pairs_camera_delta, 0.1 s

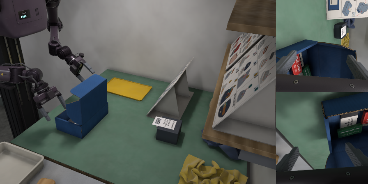R -403 102 1157, 42 87 27, 50 -47 73, 102. L -288 -86 1366, 71 70 -3, 47 -51 -72, 110. Base. Camera 823, 4 -86 -50

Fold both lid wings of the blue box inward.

R: position x=-7 y=-13 z=-13 rotation rx=+0.2 ry=+8.4 rz=-3.5 grip=+8 | L: position x=+18 y=-20 z=+5 rotation rx=+8.2 ry=-4.6 rz=+0.5 | base forward=+0 left=+0 turn_left=+0.0
